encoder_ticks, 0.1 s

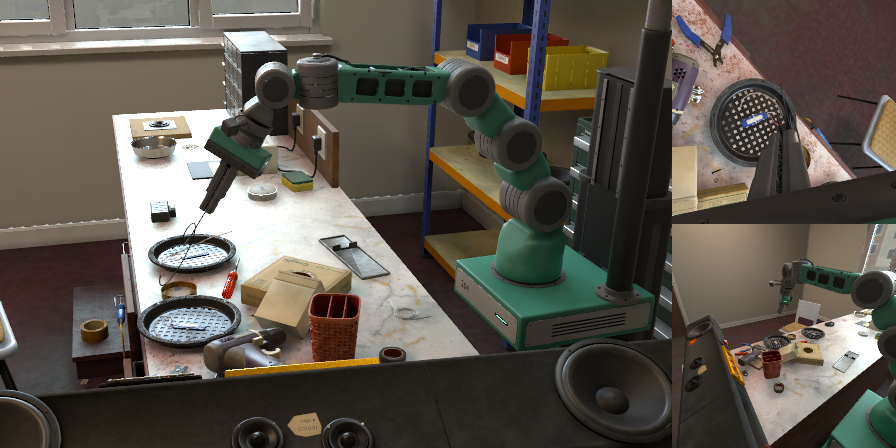R joints -1 30 0 61 14 59 109, 743 -37 263, 47 -12 -87, 73 -50 46, 2. Torso joints 408. Camera 1007 1463 830, -30 -88 -37, -95 32 1
2033,2393,2053,2743,2213,2720,3289,2,408

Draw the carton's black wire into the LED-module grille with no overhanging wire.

2037,2462,2062,2698,2188,2699,3305,5,408
